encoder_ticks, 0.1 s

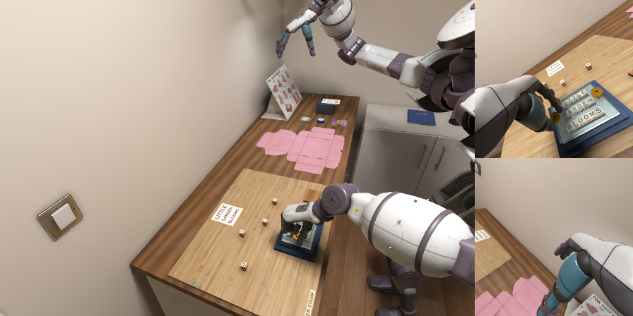R joints 115 60 -47 115 -101 107 -134, 620 -311 1375, 0 0 -100, 100 0 0, 119, tips 21 -14 152, 30 130 154, 6 130 155. L joints 99 80 -91 126 54 -49 43, 603 336 938, 0 0 -100, -97 26 0, 0, tips 4 -44 153, 40 -71 155, 9 -55 88. Torso joints 474. Base. Camera 642 915 1644, 19 -81 -56, -98 -18 -8
3353,2734,1517,3354,895,3262,525,119,21,-14,152,30,130,154,6,130,155,3173,2962,1017,3482,2662,1486,2539,0,4,-44,153,40,-71,155,9,-55,88,474,0,0,2048

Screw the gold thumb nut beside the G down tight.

3353,2734,1517,3354,895,3262,525,119,21,-14,152,30,130,154,6,130,155,3173,2962,1017,3482,2662,1486,2539,8,11,-37,153,34,-79,155,9,-55,87,474,0,0,2048
